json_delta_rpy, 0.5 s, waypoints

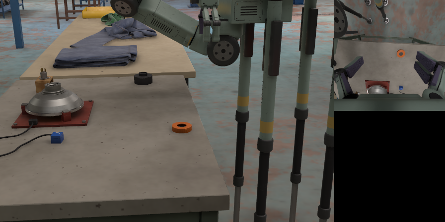R 326 207 253, 0 0 -100, 0 100 0, 120. Base. Camera 584 1473 484, -10 -94 -33, -99 11 -2

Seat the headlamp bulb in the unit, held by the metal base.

{"arm": {"position": {"x": 85.1, "y": -22.8, "z": -2.9}, "rotation": {"roll": -0.1, "pitch": -0.3, "yaw": -3.2}, "grip": 0.56}, "base": {"forward": 0.1, "left": -0.1, "turn_left": 0.0}}
